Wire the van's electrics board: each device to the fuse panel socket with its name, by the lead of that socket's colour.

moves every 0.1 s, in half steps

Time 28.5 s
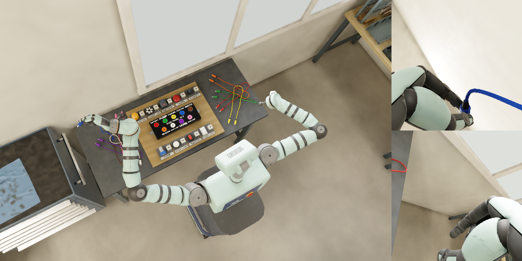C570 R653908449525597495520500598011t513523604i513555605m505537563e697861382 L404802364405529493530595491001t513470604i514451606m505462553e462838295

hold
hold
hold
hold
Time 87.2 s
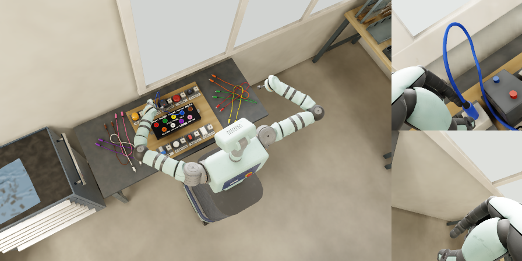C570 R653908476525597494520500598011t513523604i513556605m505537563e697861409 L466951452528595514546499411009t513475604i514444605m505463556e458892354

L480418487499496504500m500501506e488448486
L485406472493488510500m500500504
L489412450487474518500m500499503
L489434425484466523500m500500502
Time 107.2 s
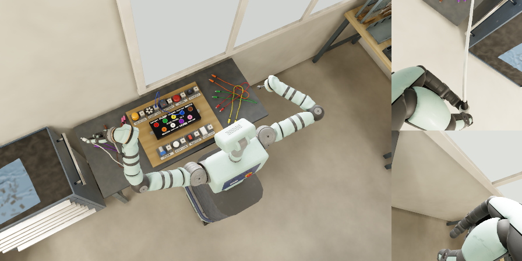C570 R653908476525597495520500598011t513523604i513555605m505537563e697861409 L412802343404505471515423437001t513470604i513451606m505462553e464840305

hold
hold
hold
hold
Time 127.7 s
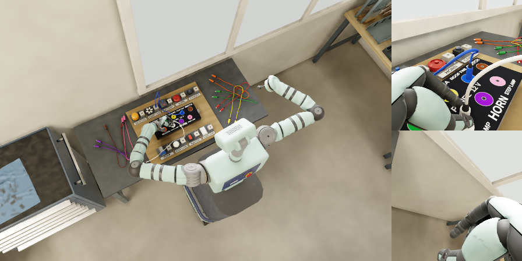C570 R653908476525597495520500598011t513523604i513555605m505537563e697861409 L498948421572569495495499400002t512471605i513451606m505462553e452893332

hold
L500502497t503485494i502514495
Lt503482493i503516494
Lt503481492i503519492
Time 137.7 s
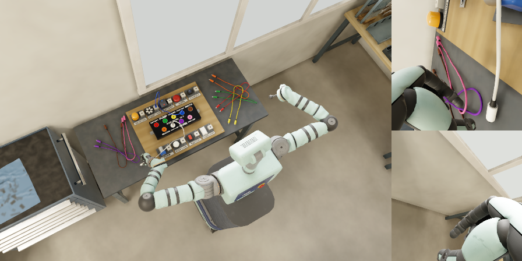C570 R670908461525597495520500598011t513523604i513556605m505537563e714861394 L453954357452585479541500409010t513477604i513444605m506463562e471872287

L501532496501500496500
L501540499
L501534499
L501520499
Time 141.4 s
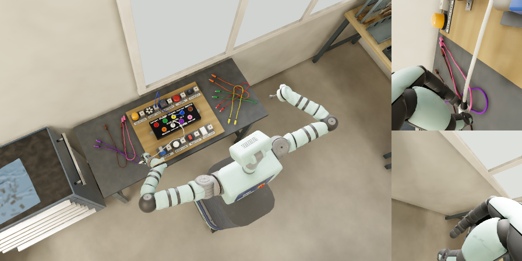C570 R670908461525597495520500598011t513523604i513556605m505537563e714860394 L454950357453586479541500409000t513469604i513450605m506463554e472868285

L499496499500498500500
hold
L501498499
hold
L501484499503502497500
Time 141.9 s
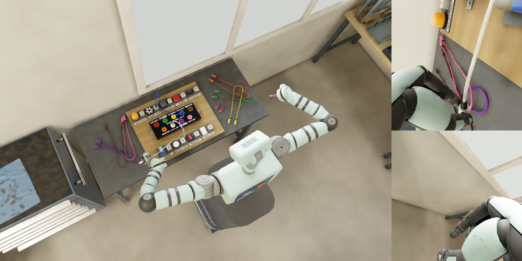C570 R670908461525597495520500598011t513523604i513555605m505537563e714860394 L454950357454586479541500409000t513469604i513450605m506463553e472868285

L500462497504504493500
L510438504506508487500
L528418514509514478500
L551420527510516474500
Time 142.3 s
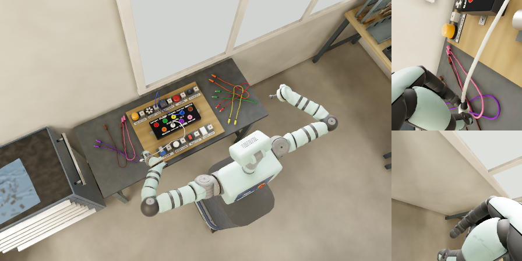C570 R670908461525597495520500598011t513523604i513555605m505537563e714860394 L456938359462591485535500406000t513469604i513450605m506463553e477859279

L574442543510518471500
L587466552510518468500
L595484556508518467500
L596494558508518467500
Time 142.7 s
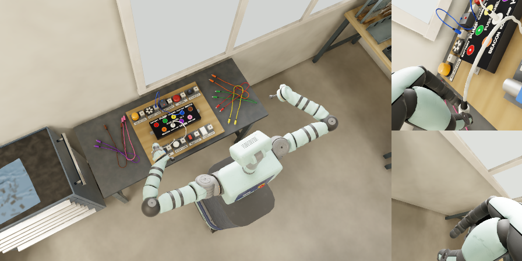C570 R670908461525597495520500598011t513523604i513555605m505537563e714860394 L475929370482598496523500403000t513469604i513450605m506463553e476859281

L596498558508520467500
L596498558505520467500
L598498559505518467500e475528564
L598498559504518466500
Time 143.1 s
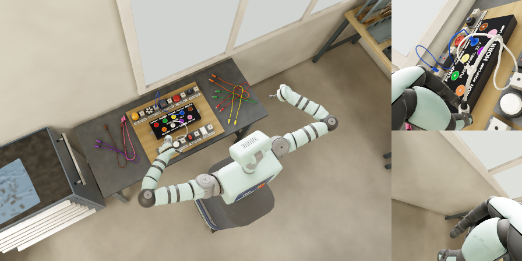C570 R670908461525597495520500598011t513523604i513555605m505537563e714861394 L497929383506600501509500400000t513469604i513450605m506463553e471865293

L598498559503518467500
L598500559503518467500
L598500559501520466500
L596500558500520467500
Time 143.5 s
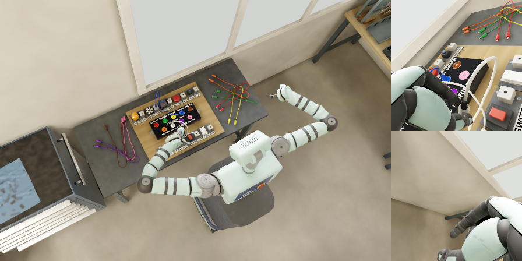C570 R670908461525597495520500598011t513523604i513555605m505537563e714861394 L520929396531595498494500400000t513469604i513450605m506463553e468873311

L595500559497518468500
L596500560497518468500
L598502562497518468500
L598508559496518466500
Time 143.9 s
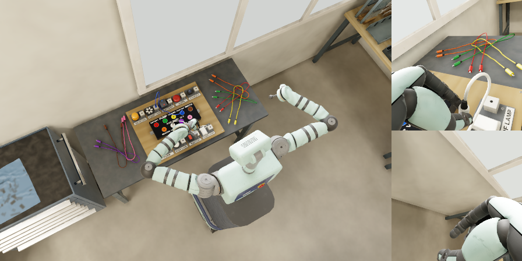C570 R670908461525597495520500598011t513523604i513555605m505537563e714861394 L542930409552585490480500402000t513469604i513450605m506463553e471884332

L595516556494516468500
L579528547496514475500
L554540533496510483500
L531540517498504490500
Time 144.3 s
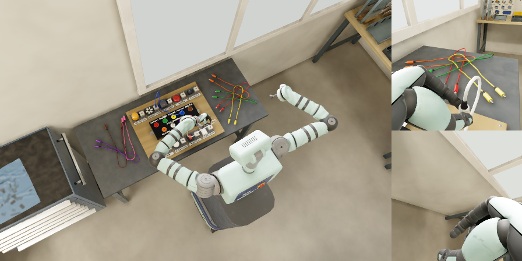C570 R670908461525597494520500598011t513523604i513556605m505537563e714861394 L559935420565573479469500405000t513469604i513450605m506463553e480898347

L513530504
L503518497501500499500
hold
hold
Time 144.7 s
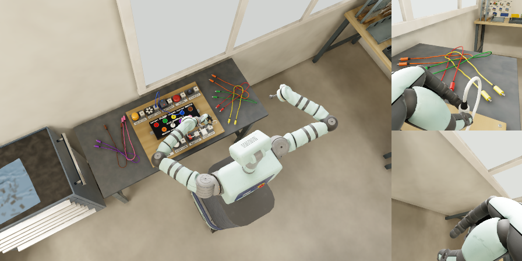C570 R670908461525597495520500598011t513523604i513555605m505537563e714861394 L561940420567571479469501405000t513469604i513450605m506463553e482902348

hold
L499510499
L499524499
L497532497500500497500
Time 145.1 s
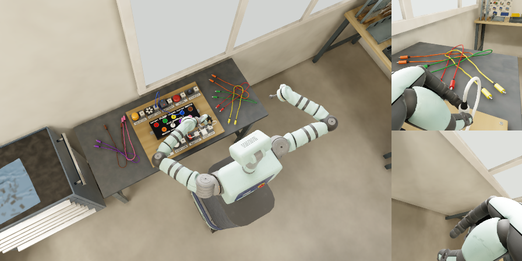C570 R670908461525597494520500598011t513523604i513555605m505537563e714861394 L561943421567572479469501405000t513469604i513450605m506463553e482904348

L497536497
L499528499
L500518497
L500512497
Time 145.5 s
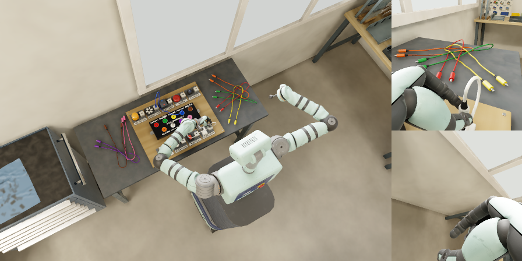C570 R670908461525597495520500598011t513523604i513556605m505537563e714861394 L561950421568571479469501405000t513469604i513450605m506463553e484909347

L499508499
L497506497
L498506496
hold
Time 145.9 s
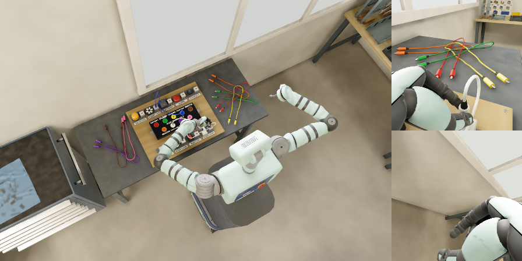C570 R670908461525597495520500598011t513523604i513555605m505537563e714861394 L560951421568571479469501405000t513469604i513450605m506463553e484911347

L500502497
hold
hold
L500504494
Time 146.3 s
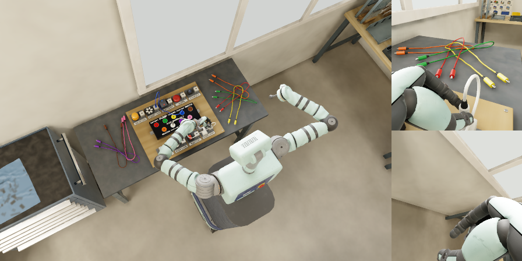C570 R670908461525597495520500598011t513523604i513556605m505537563e714861394 L560952421568571479469501405000t514469604i513450605m506463553e484911347

L500506494
L500508494
L500510494
L498512493
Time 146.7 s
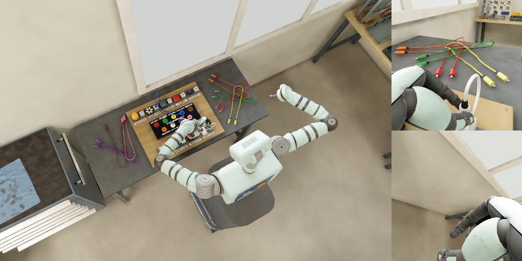C570 R670908461525597495520500598011t513523604i513555605m505537563e714861394 L560952421568571479469502405000t515470604i513451605m506463553e485911346

L498514493
L498516493
L498516493
L500516494
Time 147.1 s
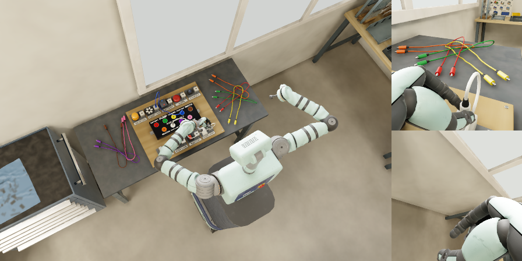C570 R670908461525597495520500598011t513523604i513555605m505537563e714861394 L560953420568570479469502405000t517469604i513450605m506463553e485912346

hold
hold
hold
L500508492
hold
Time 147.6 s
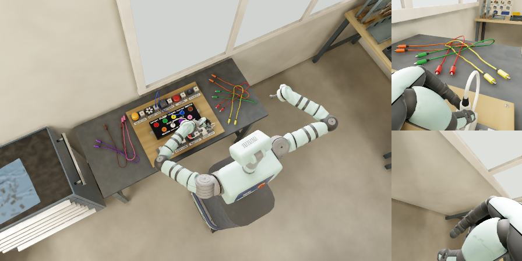C570 R670908461525597495520500598011t513523604i513556605m505537563e714861394 L560954420568570479469502405000t517468604i513449605m506463553e485913345

hold
L500510494
L500512494
hold
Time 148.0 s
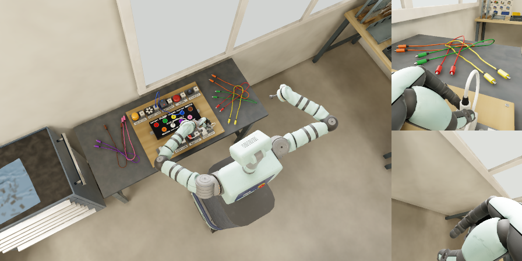C570 R670908461525597495520500598011t513523604i513555605m505537563e714861394 L560955420568570479469502405000t518468604i513449605m506463553e485913345

hold
hold
hold
L500506494
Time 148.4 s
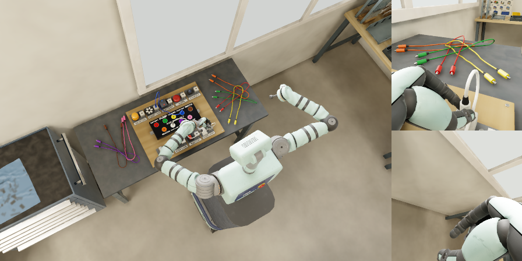C570 R670908461525597495520500598011t513523604i513555605m505537563e714861394 L560955420568570479469502405000t518468604i513449605m506463553e485913345

L501502496
L503500497
L503498497
hold
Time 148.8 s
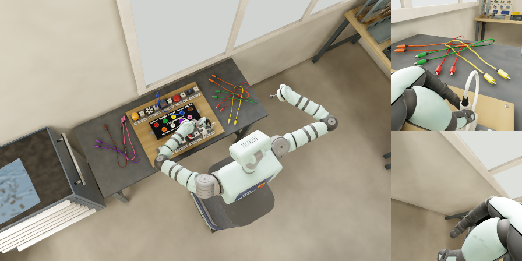C570 R670908461525597495520500598011t513523604i513555605m505537563e714861394 L560954421568571479469502405000t517468604i513449605m506463553e485912346

hold
Lt499484494i503516494m500499500
Lt500495498i501506498m500499500
L500498497t500501500i500499500m500501500
Lt500501500i500499500m500501500
Lt500502500i500499500
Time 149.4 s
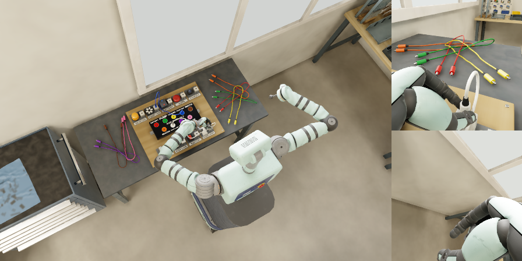C570 R670908461525597495520500598011t513523604i513556605m505537563e714861394 L560954421567571479469501405003t518471604i513447605m506463553e485912346

Lt500502500i500498500
Lt500503500i500497500
L500498497
Lt498504500i500499500m500500503
Lt497503500m500500505
L499496499t497503500m499500507
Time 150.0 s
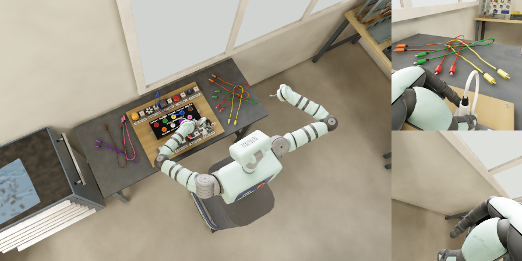C570 R670908461525597495520500598011t513523604i513555605m505537563e714861394 L560954421567571479469501405008t517475604i513445605m506463555e485912346

L492484500t497502500m500500503
L483468501m500500502
L478446504m500500502e485462502
L475426504502500504500e482446505
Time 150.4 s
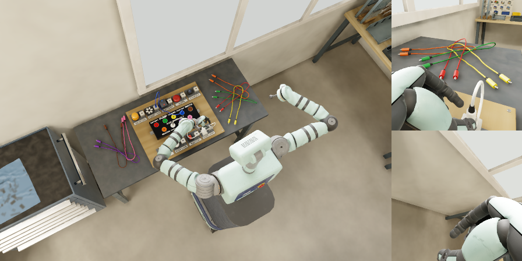C570 R670908461525597495520500598011t513523604i513556605m505537563e714861394 L557948422567571479469501405010t513477604i513445605m506464560e483908346

L480422501503500511500m500500502e482440505
L486432498505502515500m500500502e483440506
L484452497505502515500
L480470495503500511500
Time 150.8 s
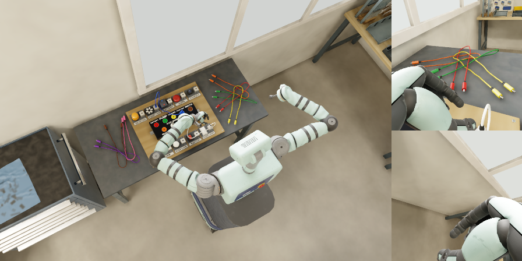C570 R670908461525597494520500598011t513523604i513555605m505537563e714861394 L553934422560578481468501405010t513477604i513445605m506464562e479895347

L487486496502500507500
hold
L500498497
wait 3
L498498496
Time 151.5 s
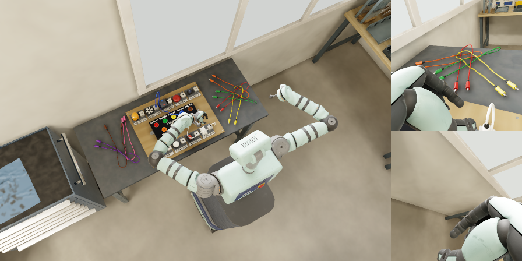C570 R670908461525597495520500598011t513523604i513556605m505537563e714861394 L551933422557580482468501405010t513477604i513445605m506464562e478893346

hold
L498498496
hold
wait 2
B501505500
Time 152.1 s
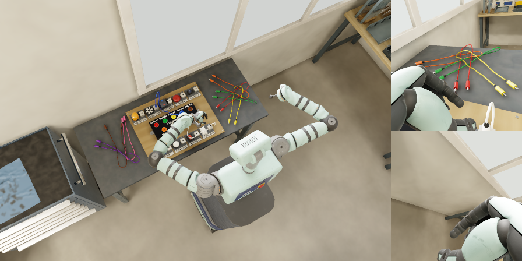C570 R670908461525597495520500598011t513523604i513555605m505537563e714861394 L551933422557580482468501405010t513477604i513445605m506464562e478893346

B503514500
B506525500
B508534500
B510543500
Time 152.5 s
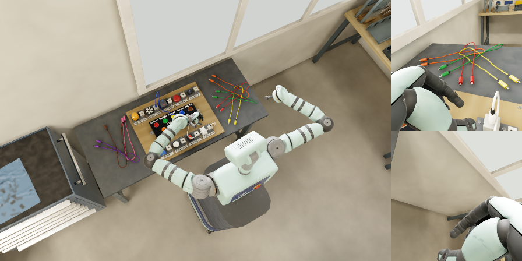C570 R661908459525597494520501598011t513523604i513556605m505537563e704861392 L542933419557580481468501405010t513477604i513445605m506464562e468893343

B512550500
B514556500
B515560500
B515562500
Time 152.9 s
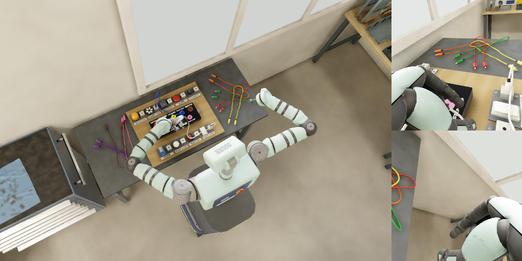C570 R639908453525597495520500598011t513523604i513556605m505537563e680861385 L520933413557580482468501405010t513477604i513445605m506464562e444893337

B515564500
B515563500
B515560500
B514557500
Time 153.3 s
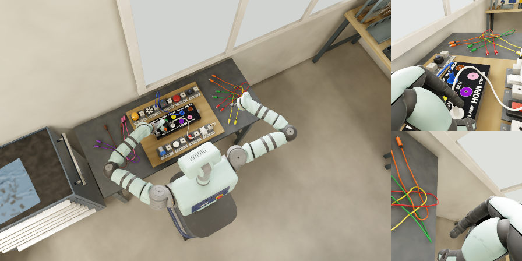C570 R608908444525597495520500598011t513523604i513555605m505537563e652861377 L489933405557580482468501405010t513477604i513445605m506464562e416893330

B513552500
B511545500
B508536501
B506527501
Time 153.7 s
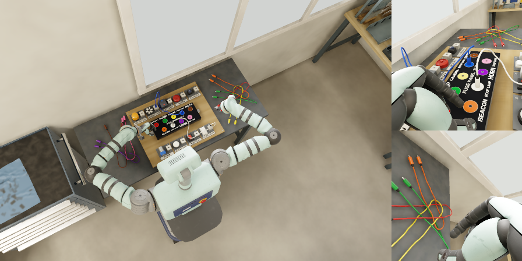C570 R587907439526597495520500598011t513523604i513555605m505537563e632861372 L468933399558580482468501405010t513477604i513445605m506464562e396893324

B504517500
B502507499
hold
hold
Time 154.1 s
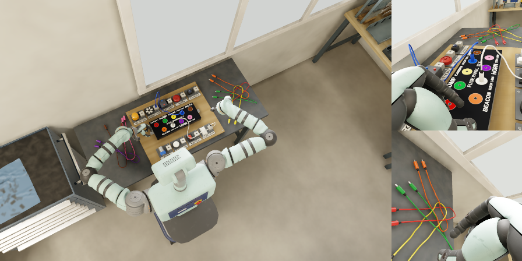C570 R583908438525597495520500598011t513523604i513556605m505537563e627861371 L464933398557580482468501405010t513477604i513445605m506464562e392893323

hold
hold
hold
L480490495502500507500
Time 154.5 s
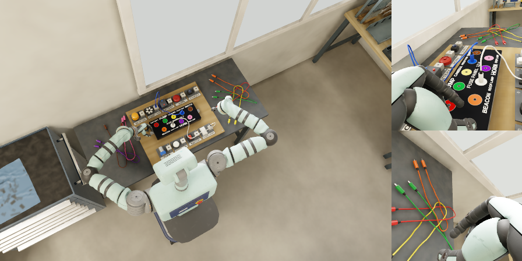C570 R584908438525597494520500598011t513523604i513555605m505537563e627861371 L465933399557580481468501405010t513477604i513445605m506464562e392893323

L462482495506500517500
L437482492510502528500
L416482488513504536500
L403488488512502540500
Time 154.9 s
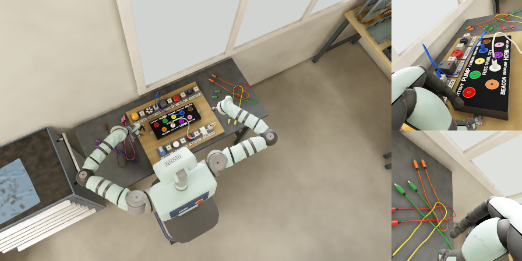C570 R584908438525597494520500598011t513523604i513555605m505537563e627861371 L451930398540591487467501406010t513477604i513445605m506464562e388886318

L397492488513502542500
L396494489515504543500
L399496489515502543500
L399496489515502543500
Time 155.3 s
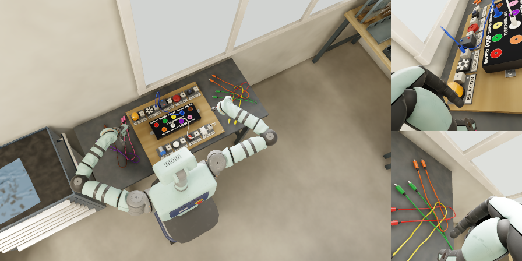C570 R584908438525597495520500598011t513523604i513556605m505537563e627861371 L427930396509600498465501406010t513477604i513445605m506464562e385880309

L397496488515502543500
L397498488515502543500
L400500488515504543500
L400508488518504543500
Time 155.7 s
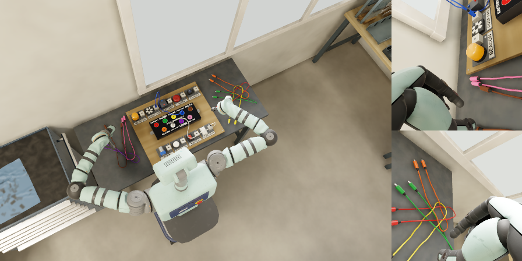C570 R584908438525597495520500598011t513523604i513556605m505537563e628861371 L406930395481598508463500407010t513477604i513445605m506464562e382878300

L403522488518502543500
L417548490516502542500
L434570492516502542500
L460580493516502536500
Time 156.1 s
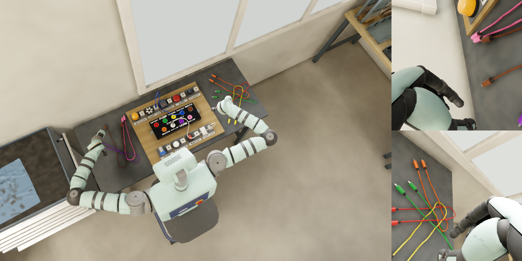C570 R584908438525597495520500598011t513523604i513555605m505537563e627861371 L383940393448583522460500408010t513477604i513445605m506464562e382885293

L484580497513502528500e507566498
L499564499508500515500
L503542497505500507500
L503520497
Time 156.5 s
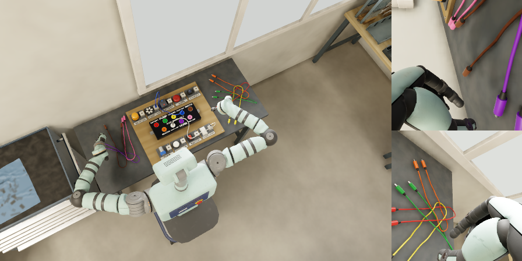C570 R584908438525597495520500598011t513523604i513555605m505537563e627861371 L380954393438573528460500409010t513477604i513445605m506464562e383896292

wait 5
L501496499
hold
hold
L501508499500498503500
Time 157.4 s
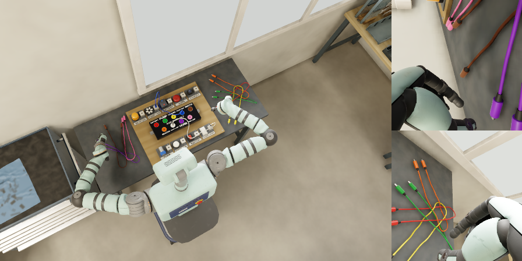C570 R584908438525597495520500598011t513523604i513556605m505537563e627861371 L381954393438573528460500409010t513477604i513445605m505464562e383897293

L501520499502496507500
L503530497503494508500
L504536496503494508500
L504530496503496506500
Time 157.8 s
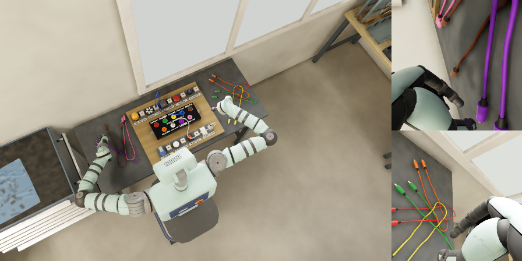C570 R584908438525597495520500598011t513523604i513555605m505537563e627861371 L381961393433569526463500407010t513477604i513445605m506464562e385904293

L501520496
L500510497
L501504499
L501504501
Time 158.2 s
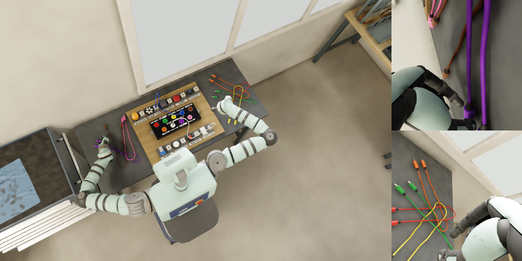C570 R584908438525597495520500598011t513523604i513556605m505537563e627861371 L381964393432568526464500407010t513477604i513445605m506464562e386907293

L503504503
L501504501
L500502500
hold
